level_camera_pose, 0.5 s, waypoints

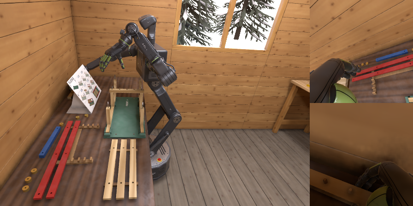R -711 811 1628, 8 89 -46, -99 4 -10, 27, tips 15 25 124, 23 67 125, 6 67 125, -10 40 59, -21 40 54. L -205 343 988, -1 100 0, 88 1 47, 96, tips 15 12 123, 21 -106 124, 4 -106 125, -13 -107 122, -28 -104 102. Base. Camera 831, 4 48 87, 100 -7 0
R322703657508589454401504490027t500500500i500500500m500500500r500500500l500500500 L449586497499600500588501547096t500500500i500500500m500500500r500500500l500500500 B500500500

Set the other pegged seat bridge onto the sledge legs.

R322702663508589454401504490013t501515497i499494498m500493498r500501497l500501497
